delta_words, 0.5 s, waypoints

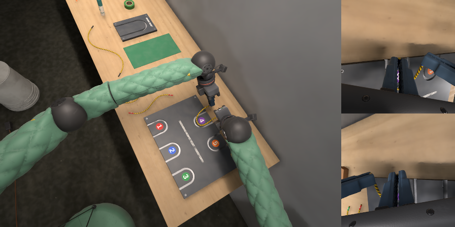R 278 704 298, 9 81 58, 54 44 -71, 5. L 244 703 359, 39 87 -32, 25 -43 -87, 5. Camera 784, 8 92 39, 100 -9 0

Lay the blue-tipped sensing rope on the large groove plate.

R left 1 down 14 away 1 close 4 L left 1 down 14 tipaway 1 cw 1 close 5
